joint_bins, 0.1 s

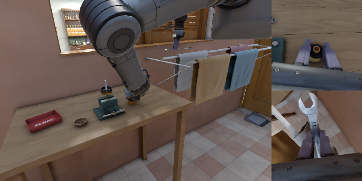R joints 2 119 -11 133 -55 13 -74, 340 -410 257, 12 7 -99, 50 -87 0, 18. L joints 68 50 -124 113 16 -23 -112, 449 95 43, 56 -58 -59, -72 -69 0, 30. Torso joints 449. Base. Camera 65 742 370, 45 -82 -36, -88 -46 -4

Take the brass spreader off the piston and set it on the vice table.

128 128 128 128 128 128 128 21 130 129 128 131 126 127 129 83 128 128 128 128
